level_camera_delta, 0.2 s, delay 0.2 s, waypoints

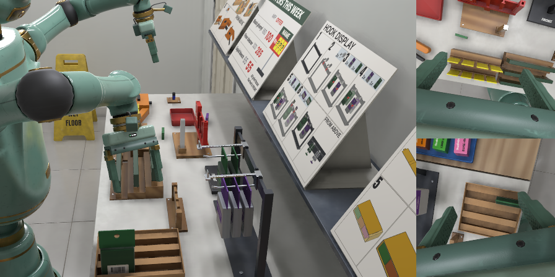R -135 590 990, 22 91 -36, -85 0 -52, 93. L -164 493 1684, 25 97 3, 14 0 -99, 110. Base. Camera 856, 2 43 90, 100 -4 0

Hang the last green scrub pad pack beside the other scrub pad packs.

R470540490500528500500 L500499499501500500500
